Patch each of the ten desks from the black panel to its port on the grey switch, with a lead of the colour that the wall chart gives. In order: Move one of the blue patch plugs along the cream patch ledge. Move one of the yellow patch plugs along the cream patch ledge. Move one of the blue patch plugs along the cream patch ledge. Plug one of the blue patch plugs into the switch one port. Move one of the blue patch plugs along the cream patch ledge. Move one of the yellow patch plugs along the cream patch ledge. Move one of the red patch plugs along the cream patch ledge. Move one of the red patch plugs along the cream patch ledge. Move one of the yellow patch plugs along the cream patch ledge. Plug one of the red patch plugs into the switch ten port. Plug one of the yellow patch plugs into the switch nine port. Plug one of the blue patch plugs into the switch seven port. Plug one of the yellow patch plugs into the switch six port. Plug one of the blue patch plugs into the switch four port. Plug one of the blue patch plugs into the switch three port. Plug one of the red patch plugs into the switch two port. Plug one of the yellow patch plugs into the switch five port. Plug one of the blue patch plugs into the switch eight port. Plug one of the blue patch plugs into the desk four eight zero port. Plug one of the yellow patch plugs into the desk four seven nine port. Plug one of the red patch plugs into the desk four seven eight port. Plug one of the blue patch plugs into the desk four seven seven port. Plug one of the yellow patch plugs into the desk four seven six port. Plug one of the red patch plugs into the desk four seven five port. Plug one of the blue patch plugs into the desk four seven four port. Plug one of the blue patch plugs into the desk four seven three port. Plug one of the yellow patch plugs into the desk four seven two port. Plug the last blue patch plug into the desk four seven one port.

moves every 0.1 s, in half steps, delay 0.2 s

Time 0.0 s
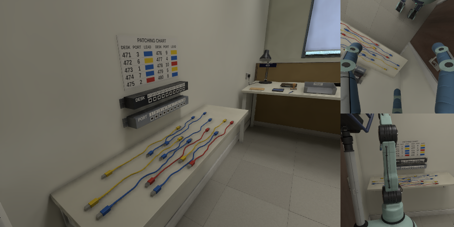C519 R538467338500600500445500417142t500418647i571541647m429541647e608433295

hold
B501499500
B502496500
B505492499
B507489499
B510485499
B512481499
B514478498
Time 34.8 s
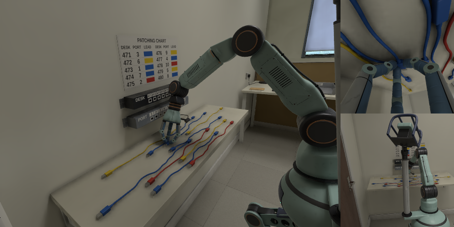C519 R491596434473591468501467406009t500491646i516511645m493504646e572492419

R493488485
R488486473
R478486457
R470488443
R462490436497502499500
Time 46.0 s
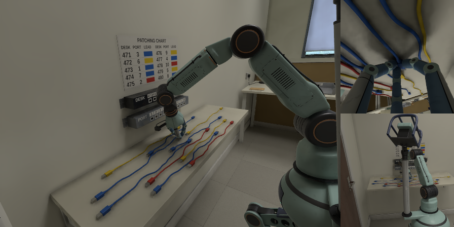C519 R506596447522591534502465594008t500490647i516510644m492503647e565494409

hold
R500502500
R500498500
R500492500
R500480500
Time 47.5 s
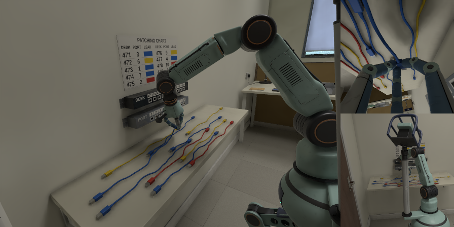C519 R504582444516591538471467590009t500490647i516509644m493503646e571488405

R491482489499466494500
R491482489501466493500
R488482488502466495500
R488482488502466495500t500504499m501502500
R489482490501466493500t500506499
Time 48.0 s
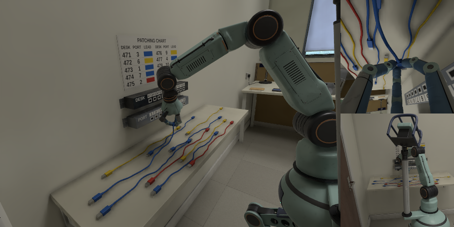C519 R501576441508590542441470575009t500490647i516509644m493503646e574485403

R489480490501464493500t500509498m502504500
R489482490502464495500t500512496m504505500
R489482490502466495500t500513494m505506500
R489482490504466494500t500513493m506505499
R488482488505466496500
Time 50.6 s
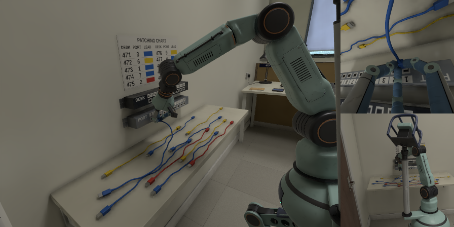C519 R483568438475584547403476491008t500493647i516511645m493506647e579482401

R494500505
R494498505
R494500505
R493500503
R491500504
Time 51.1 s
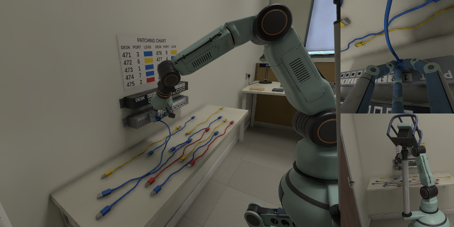C519 R481568439474584548404474492008t500493647i517511645m493506647e578482401

R489500505t500499499m500498499
R491502504t500498498m501497498
R494500505t500500496m501497498
Rt500505495m503500498
R503500501t500510495m504503500
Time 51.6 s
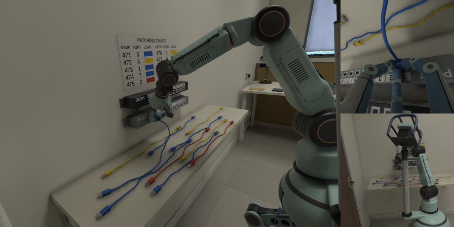C519 R480568440474584548404474492009t500488648i516507644m492502646e577483401

R505500498t500515495m504506501
R505500498
hold
Rt500503500m501500499
R500500500t500504500m502500498
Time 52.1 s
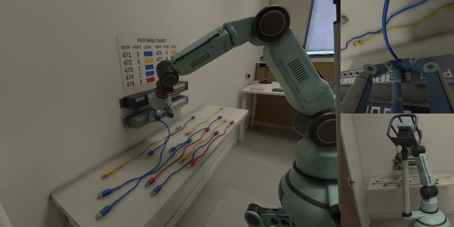C519 R480568440474583548404474492008t500491647i516509644m492504647e577483401

Rt500505499i502501499m503500498
Rt500508497i509506499m504500498
Rt500509495i507506498m505501498
Rt500507494i508505498m503500499
Rt500501498i501500501m500499500
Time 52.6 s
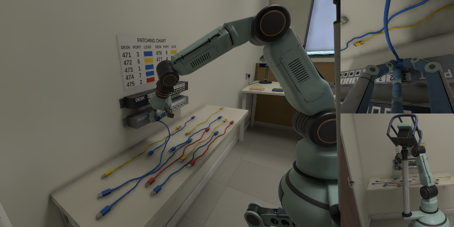C519 R480568440474583548404474492010t500493647i521513643m493505646e577483401

Rt500498501i497497503m499499501
Ri494496503
Ri496497502m500499500
hold
Rt500500499i498498501
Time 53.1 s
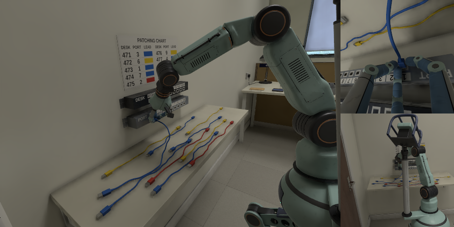C519 R480568440474583548404474492012t500492647i521513646m493505647e577483401

Ri497498501
Rt500501500i497497501
Rt500501500i496497500
hold
Ri496498497m501499500
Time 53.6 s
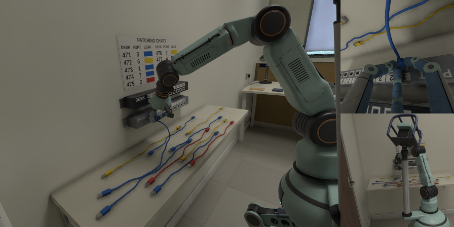C519 R480568439474583548404474492011t500491647i520511648m493504647e577483401

Rt500502499i497498496
Rt500503499i499500497m502499500
R505498498498502501500i499500497m501500500
R512496492494502505500t500503499
R519500489486504513500t500502499i498499499
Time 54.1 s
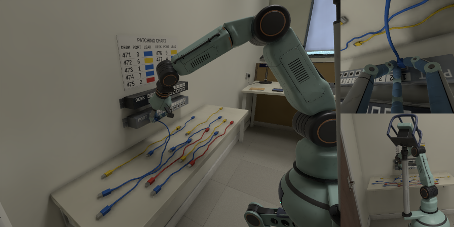C519 R480568440474584548404474492010t500492647i520511646m493504647e577483401

R524506489480508518500t500500499i498498502
R519510494476508520500t500499500i500499503
R512514497473504519500m500499499
R506516499473502519500i501500500
R503514501477502517500i501500500
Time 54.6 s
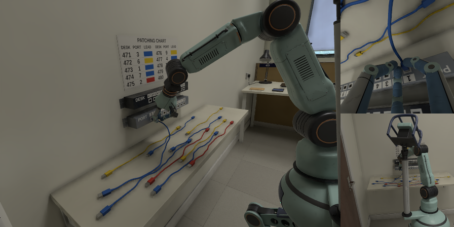C519 R485568437465586538408462502009t500492646i518511646m493505647e585479402

R499516498488506512500
R495516494498508510500
R494512492501508506500
R497508493502506504500
R498504496
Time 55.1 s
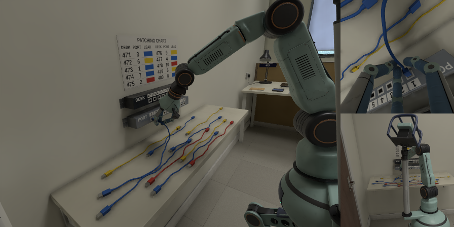C519 R484573436455585527414450513010t500491647i520512647m493504646e587478403

hold
hold
hold
hold
Ri492495500
Ri486492495
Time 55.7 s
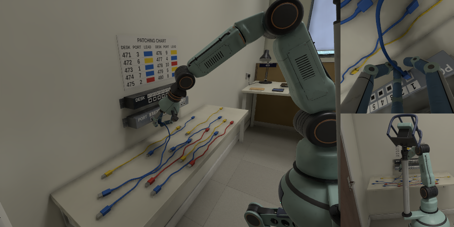C519 R484574435454584528415449514010t500491647i520512647m493504646e587478402

Ri486492494
Ri486492493
Ri490494495
hold
Rm501500500
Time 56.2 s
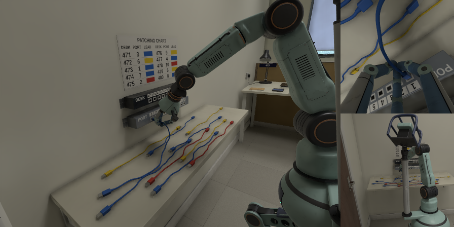C519 R484574435454584528415449514000t500491647i505503642m492504647e587478402

hold
hold
hold
hold
hold
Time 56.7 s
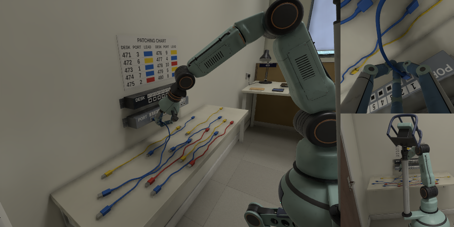C519 R484574435454584528415449514000t500491647i504502642m491504647e587478402

hold
R498496501501502502500
R496492500502504504500
R496490500m502501499
R496492500m504503499
